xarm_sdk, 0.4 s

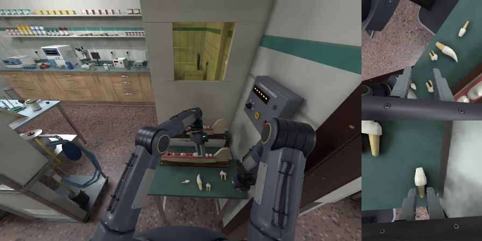R 375 -352 31, 2 -18 -98, 11 -98 18, 17. L 467 -110 231, -56 -18 -81, 70 41 -58, 33. Base. Camera 60 -1 789, 78 1 -62, 1 -100 0
right.set_servo_cartesian([374.6, -352.2, 30.8, 169.7, 0.0, 6.2])
right.set_gripper_position(130)
left.set_servo_cartesian([466.5, -110.0, 230.8, -144.6, -6.0, 116.2])
left.set_gripper_position(257)
base.move(0.0, 0.0, 0.0)

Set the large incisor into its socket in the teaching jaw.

right.set_servo_cartesian([374.7, -354.5, 15.1, 169.7, -0.2, 6.2])
right.set_gripper_position(68)
left.set_servo_cartesian([466.5, -110.1, 230.8, -144.6, -6.0, 116.2])
